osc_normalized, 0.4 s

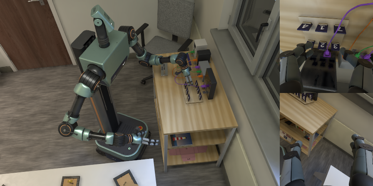R 447 -247 142, 61 62 -49, 79 -47 38, 126, tips 0 -75 146, 12 74 147, -12 74 147. L 525 332 135, 31 8 -95, -48 87 -8, 70, tips 0 44 144, 12 -43 145, -12 -43 145. Base. Camera 813 -938 1558, -32 55 -77, 90 42 -8

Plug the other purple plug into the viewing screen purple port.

done
